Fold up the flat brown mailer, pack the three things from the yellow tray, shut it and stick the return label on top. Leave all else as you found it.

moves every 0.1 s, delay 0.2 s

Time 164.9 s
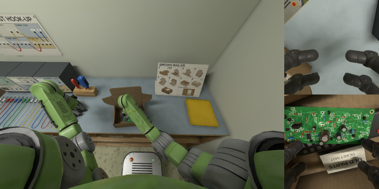C554 R478685328502599514401500516095t518446649i518557648m482552646r482448647e527636263 L398652321514599510423504564034t518525631i518475631m482475630r482525630e436612258

hold
Ri500498499
Rt500501500
hold
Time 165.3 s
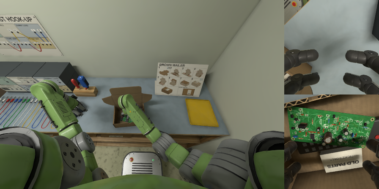C554 R478684327501599513400500509101t518441647i518559647m482558647r482442647e528636262 L398651321513599510423504564034t518525631i518475631m482475630r482525630e436612258

R501502499
R501505499
R501507499
R501506499
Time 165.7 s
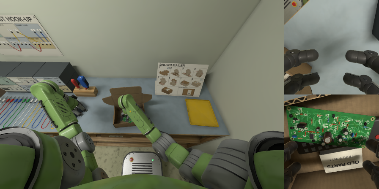C554 R478684327501599513400500509100t518442647i518558646m482558647r482442647e528636262 L398652321513599510423504564034t519525631i518475631m482475630r482525630e436612258

R501506499
R501504499
R500502500500498500500
R500502501500495500500
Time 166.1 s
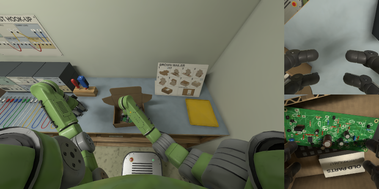C554 R478687327501599513400500509100t518442647i518558646m482558647r482442647e528637262 L398652321513599510423504564034t518525631i518475631m482475630r482525630e436612258

R499502503500493500500
R499502504500490500500
R498502505500489500500
R497500505501488500500
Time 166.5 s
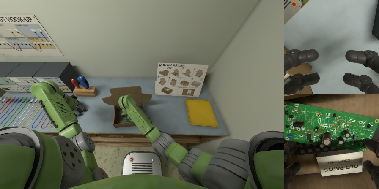C554 R477687328500599513400500503100t518442647i518558646m482558647r482442647e528637263 L398652321513599510423504564034t518525631i518475631m482475630r482525630e436612258

R497499505501488500500
R498500504500489500500i500500501
R499500503500492499500
R499500502501494500500
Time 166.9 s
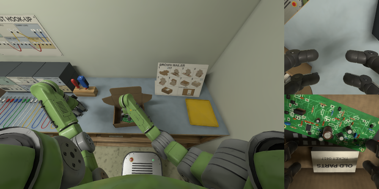C554 R476687330498599513401500487100t518442647i518558646m482558647r482442647e527636264 L398652321513599510423504564034t518525631i518475631m482475630r482525630e436612258

R499500501501496500500
hold
R501500499
hold
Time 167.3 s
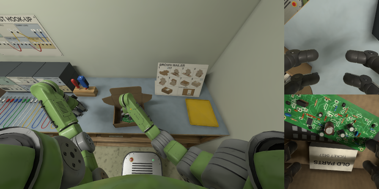C554 R475687332496599513403500477100t518442647i518558647m482558647r482442647e527636265 L398652321513599510423504564034t518525631i518475631m482475630r482525630e436612258

hold
R501496499
R501492498500501500500
R502491497500505500500
R503494495500509500500
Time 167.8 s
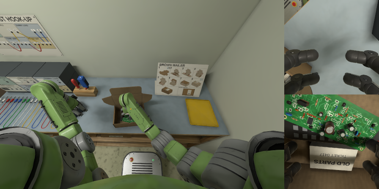C554 R475687332497599513403500477100t518442647i518558647m482558647r482442647e527636265 L398652321513599510423504564034t518525631i518475631m482475630r482525630e436612258

R504496493500511499500
R505497493500511500500
R505498494500511500500
R505500494500512500500
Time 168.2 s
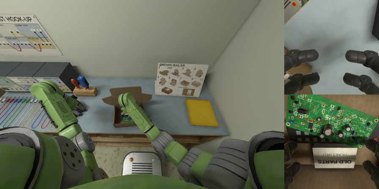C554 R476685330498599513401500487100t518442647i518558647m482558647r482442647e527635264 L398652321513599510423504564034t518525631i518475631m482475630r482525630e436612258

R504501493500512500500
R504501493500510500500
R503504495500506500500
R502508497
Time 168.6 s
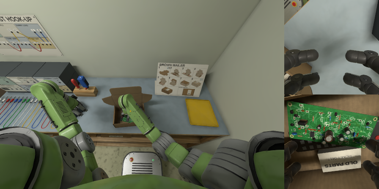C554 R478685328501599514400500505100t518442647i518558647m482558647r482442647e528636263 L398652321513599510423504564034t518525631i518475631m482475630r482525630e436612258

R501509499
R500507500
R501506499i500500499
hold
